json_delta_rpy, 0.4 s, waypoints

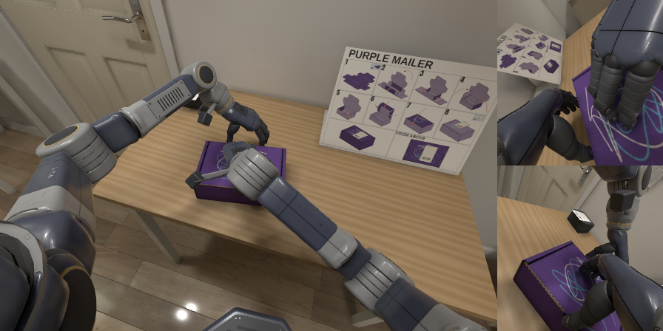R 472 134 869, 16 7 -99, 90 41 17, 85, tips 16 -4 124, 21 96 126, 4 96 125, -13 97 122, -28 97 106. L 593 128 850, 0 -1 -100, -15 99 0, 76, tips 14 -1 125, 21 -92 125, 4 -92 125, -12 -93 121, -28 -94 107. Base. Head 12 52. Camera 108 17 1385, 60 13 -79, 21 -98 0

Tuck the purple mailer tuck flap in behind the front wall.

{"right": {"position": {"x": 2.0, "y": 0.4, "z": 4.0}, "rotation": {"roll": 0.2, "pitch": -0.5, "yaw": 0.0}, "grip": 0.73, "thumb": {"thumb_x": -2.9, "thumb_y": 8.8, "thumb_z": 1.0}, "index": {"index_x": 0.2, "index_y": -0.4, "index_z": -0.2}, "middle": {"middle_x": -0.1, "middle_y": 0.2, "middle_z": 0.5}, "ring": {"ring_x": 0.0, "ring_y": 0.2, "ring_z": 0.0}, "little": {"little_x": 0.0, "little_y": 0.2, "little_z": 0.3}}, "left": {"position": {"x": -0.3, "y": 0.9, "z": 0.5}, "rotation": {"roll": 0.1, "pitch": 0.0, "yaw": -0.1}, "grip": 0.79, "thumb": {"thumb_x": 1.5, "thumb_y": -0.6, "thumb_z": 0.4}, "index": {"index_x": 2.0, "index_y": 0.0, "index_z": 0.0}, "middle": {"middle_x": 0.0, "middle_y": 0.1, "middle_z": 0.0}, "ring": {"ring_x": 0.1, "ring_y": 0.4, "ring_z": 0.6}, "little": {"little_x": 0.8, "little_y": 0.8, "little_z": -0.2}}, "head": {"pan": -0.4, "tilt": -0.1}}
